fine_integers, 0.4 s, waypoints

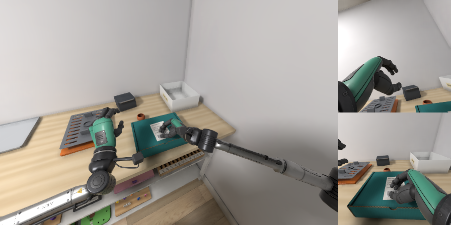R 507 -20 80, 19 68 -71, 96 1 26, 10, tips 15 35 125, 23 60 125, 7 60 126, -10 40 66, -21 39 60. L 503 151 191, 94 -6 -33, -33 -32 -89, 31, tips 15 -24 125, 24 -70 125, 6 -70 125, -10 -40 66, -21 -39 60. Base. Head -6 30. Camera 149 -9 479, 79 -9 -61, -10 -99 1
50750,-1974,8009,-17470,-19570,-9741,956,1496,3524,12459,2330,5975,12543,653,5985,12553,-968,4014,6598,-2143,3895,5956,50263,15067,19126,-17112,12904,-12741,3065,1535,-2394,12459,2358,-6958,12497,632,-6960,12523,-960,-4028,6576,-2149,-3897,5966,0,0,0,-1017,5226

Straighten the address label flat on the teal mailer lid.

50995,-2256,11753,-17500,-19574,-9656,6933,1324,-15,12309,2329,8517,12590,656,8514,12554,-969,4014,6602,-2107,3905,5920,50301,15072,19106,-17116,12906,-12740,7761,1531,138,12470,2361,-9498,12509,636,-9519,12534,-961,-4029,6542,-2127,-3900,5937,-1,-2,1,-1006,5228
